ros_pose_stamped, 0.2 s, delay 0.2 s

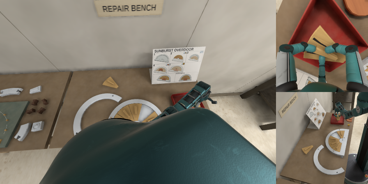R 83 -570 900, 1 3 -100, 31 95 4, 25, tips 0 -27 136, 15 9 137, -16 9 137. Base. Head -37 61. Camera 83 -40 1620, 39 -30 -87, -60 -80 0
pose: {position: {x: 0.0831, y: -0.5700, z: 0.9005}, orientation: {x: 0.157, y: 0.988, z: 0.017, w: 0.002}}
gripper: {position: 0.0252}
thumb: {thumb_x: 0.0000, thumb_y: -0.0271, thumb_z: 0.1356}
index: {index_x: 0.0152, index_y: 0.0088, index_z: 0.1365}
middle: {middle_x: -0.0156, middle_y: 0.0090, middle_z: 0.1366}
base: {forward: 0.0000, left: 0.0000, turn_left: 0.000}
head: {pan: -0.649, tilt: 1.056}

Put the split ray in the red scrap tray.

pose: {position: {x: 0.0843, y: -0.5694, z: 0.8981}, orientation: {x: 0.156, y: 0.988, z: 0.016, w: 0.004}}
gripper: {position: 0.0106}
thumb: {thumb_x: 0.0000, thumb_y: -0.0229, thumb_z: 0.1341}
index: {index_x: -0.0008, index_y: 0.0038, index_z: 0.1246}
middle: {middle_x: 0.0014, middle_y: 0.0030, middle_z: 0.1236}
base: {forward: 0.0003, left: 0.0000, turn_left: 0.000}
